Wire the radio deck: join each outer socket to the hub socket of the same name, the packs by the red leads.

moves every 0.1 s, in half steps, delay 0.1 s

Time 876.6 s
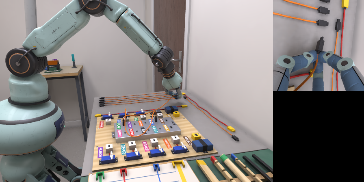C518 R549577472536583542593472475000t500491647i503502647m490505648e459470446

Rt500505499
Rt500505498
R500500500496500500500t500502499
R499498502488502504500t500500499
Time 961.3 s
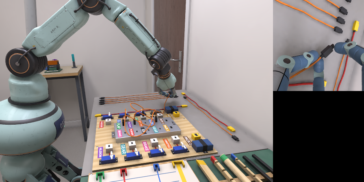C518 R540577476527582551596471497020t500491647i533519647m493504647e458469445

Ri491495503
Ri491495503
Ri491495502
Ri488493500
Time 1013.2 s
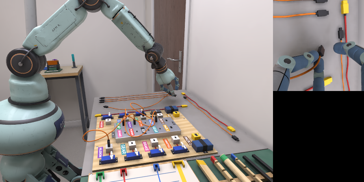C518 R544577482539587528586476454018t500492647i530517647m493505647e455465455

Ri491495502
Ri488494500
Ri487493499
Ri486492497
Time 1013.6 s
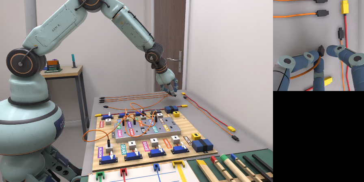C518 R544577482539587528586476454010t500492647i519511649m493505647e455465455

hold
hold
hold
hold
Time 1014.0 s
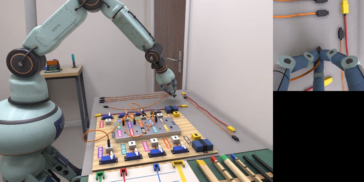C518 R544577482539587528586476454002t500492647i509505647m493504647e455465455

hold
R497472492
R490440481499502504500
R482420465498504506500
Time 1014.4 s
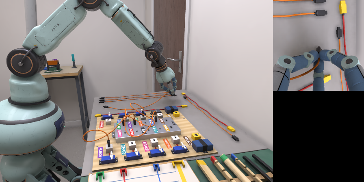C518 R544573481539588528586476454002t500492647i509505647m493504647e454464455

R474422451497504507500
R468430435496506511500
R461448426497508514500
R454468415496510516500
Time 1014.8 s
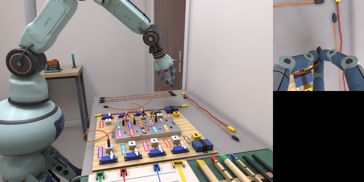C518 R537557469535591524585481451002t500492647i509505647m493504647e445454450

R452488412493510517500
R451498407493510517500
R451500407493510517500
R450500409494510515500
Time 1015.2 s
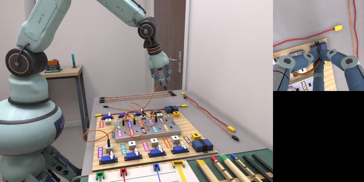C518 R527554449526595518583488445002t500492647i509505647m493504647e438449444

R452500410492510514500
R451500407491510516500
R450502409491510516500
R452500410492510514500
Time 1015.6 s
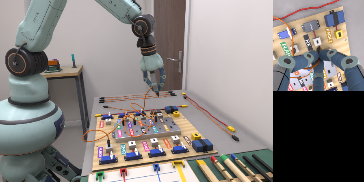C518 R516554429516598512580494440002t500492647i509505647m493504647e435447439

R454502410492510514500
R452510410492510514500
R453520412492510514500
R459540421491508511500
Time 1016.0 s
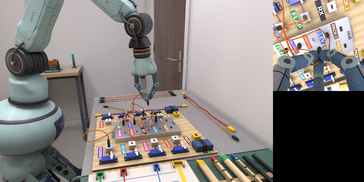C518 R505556409507600506575498434002t500492647i509505647m493504647e434446433

R463558431491508511500
R474564453494506509500
R483558472496504505500
R492532488
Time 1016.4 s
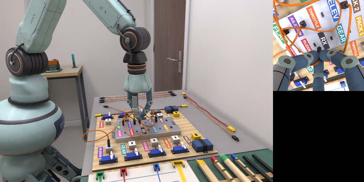C518 R498568396500600501572501430002t500492647i509505647m493504647e438451427

R499510497
hold
hold
hold
hold
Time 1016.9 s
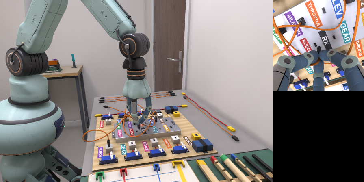C518 R498571395500600500571500430002t500492647i509505647m493504647e440452425

R499498502
hold
R500498500
hold
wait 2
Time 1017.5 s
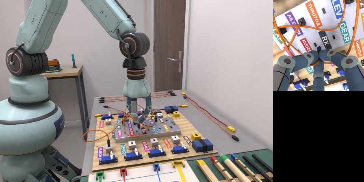C518 R498570395500600500571500430002t500492647i509505647m493504647e439452426

R496500500500484500500
R489500500500468500500
R485498500500458500500
R482498501500454500500
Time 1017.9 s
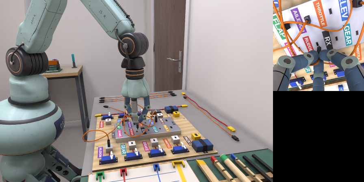C518 R496570395500600500581500442002t500492647i509505647m493504647e439452426

R487498501500458500500
R491498501500468500500
R496498500500484500500
R497500501500494500500
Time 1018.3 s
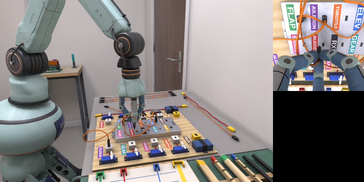C518 R494570395500600500594500466002t500492647i509505647m493504647e437450426

hold
R500500500
R502500501
R509508504
R517516507
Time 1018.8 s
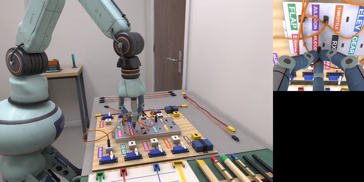C518 R494570395500600500595500467002t500492647i509505647m493504647e437450426

R514514503
R505508498
R500508496
R500508496
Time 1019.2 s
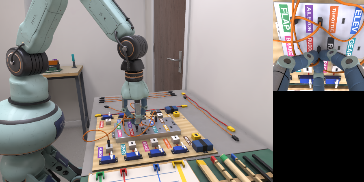C518 R496573396500600500595500467002t500492647i509505647m493504647e439452426

R501508496
R501506496i497498499
Ri496498498
R498504499i495497498
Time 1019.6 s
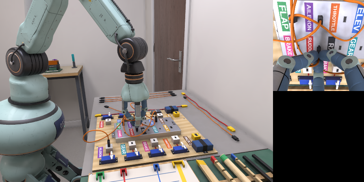C518 R496574395500600500595500467001t500492647i508505647m493504647e440453425

R500504500t500501500i495497498
Ri494497498
Rt500503499i494497497
Ri494497497
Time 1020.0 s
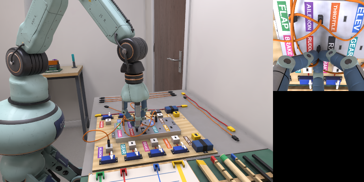C518 R496574395501600500595500467001t500491647i507504647m492504647e440453425

R501504503500506500500t500504498
R502502505500510500500
R504504506499508502500
R502504505499510502500t500501500i500500499
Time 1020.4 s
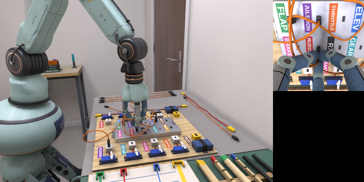C518 R496574395501600500593500464001t500492647i507504647m492504647e440453425

R500506504500524500500m502500499
R499506504500532500500t500501499i500499499m503499499
R497506501500506500500i500498499
R498508499500472500500i499498500m503497499
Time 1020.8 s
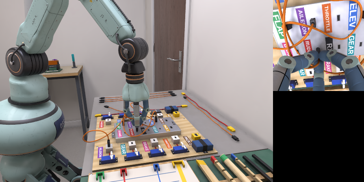C518 R497574396500600500587500450001t500492647i508505647m493505647e441453426

R501510498500458500500t500501499i499499500m503496499
R501510498502460501500i498499501
R501512498502488501500
R500516500500516500500t500501500i499500500m500501500
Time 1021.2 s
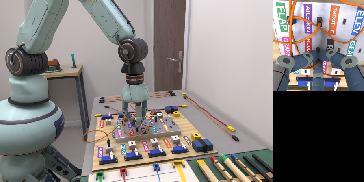C518 R497575396500600500596500472001t500491647i508504647m493503647e441453425

R500518500500522500500t500503500
R498520499500514500500t500504500i499501499m501503500
R500522500500508500500t500505500i499501498m501503500
R500524500t500505499i498500498m500503501
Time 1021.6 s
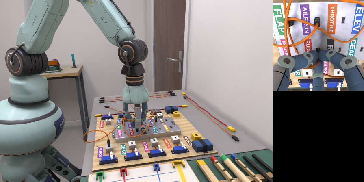C518 R497576396501600500593499462001t500492647i508504647m493504646e441454425

R503520499i497499498
R504514500i495497499m499500503
R504504501
R504494501t500499500i498498501m499498501
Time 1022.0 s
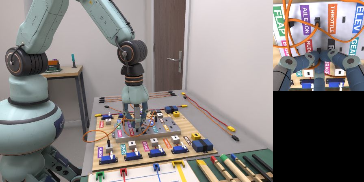C518 R496576396501600500592499461001t500493647i508506646m494506646e441454425

R502484501t500499499i498498500m499498500
R502478501t500499497m499497498
R500476500500500500500t500500498i499499499m500499499
R500480500t500501499m501500499
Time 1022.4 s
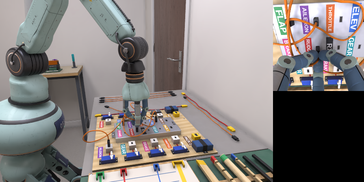C518 R497573396500600500592500461002t500491647i508504648m492504647e440452426

R500486500
Rt500502500
hold
hold
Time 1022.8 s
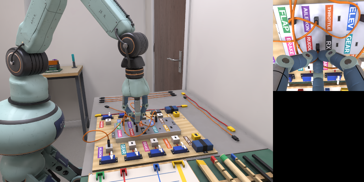C518 R497570396500600500592500461002t500490647i507504647m491504647e439451426

Rt500486499i505503500m497502500
R500498500
Rt500485499
R500502500t500482500m498501500
hold
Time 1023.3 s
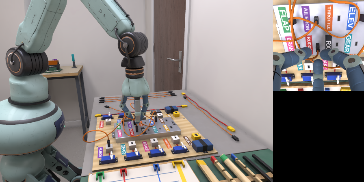C518 R497570396500600500592500461016t500477646i511506647m489506647e438451426

hold
hold
hold
hold
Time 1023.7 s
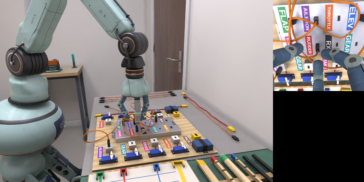C518 R497570396500600500592500461027t500463646i512507647m488506647e439451426

R500470500
R498442506
R484432530500504500500
R471442557501506503500
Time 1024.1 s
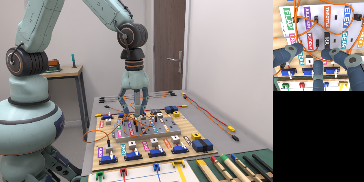C518 R496562397501600500592499461027t500463646i512507647m488506647e435448428

R462458579501508503500
R457478591502510501500
R456492594502510501500
R456500594501510503500
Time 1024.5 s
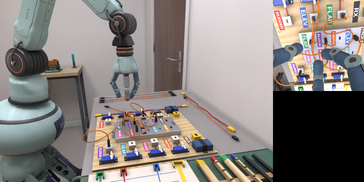C518 R487554415500600500589500454027t500463646i512507647m488506647e424440437

R456508594501510503500
R453514595502510501500
R454520593504510501500
R455526592504510501500
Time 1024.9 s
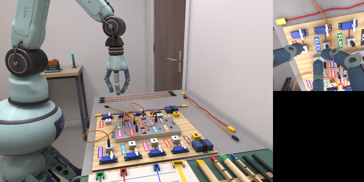C518 R477557435499600500585501448027t500463646i512507647m488506647e415436444

R457534591502510501500
R458540589502510501500
R457548584501510503500
R463556576503508503500
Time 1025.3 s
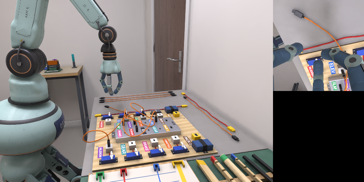C518 R467564454499600501581501442027t500463646i512507647m488506647e412436448

R473558556504506501500
R481552536
R491530516
R498510506
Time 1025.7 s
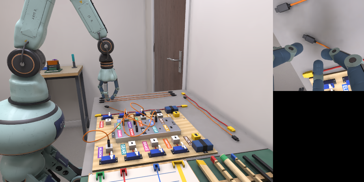C518 R462576465498600501579503439027t500463646i512507647m488506647e420439452

R500502500
hold
R500504500
R499518502499496497500
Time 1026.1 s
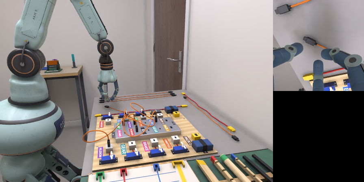C518 R462576465498600502579503439027t500463646i512507647m488506647e421439453

R499534504497490497500
R500538504497490497500
R501534503499492497500
R499526502
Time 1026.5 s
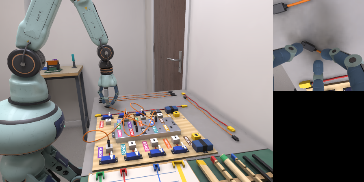C518 R462583466500600500582500443027t500463646i512507647m488506647e426442455

R498522499
R498512499
R500504500
Rt500501501m500501500
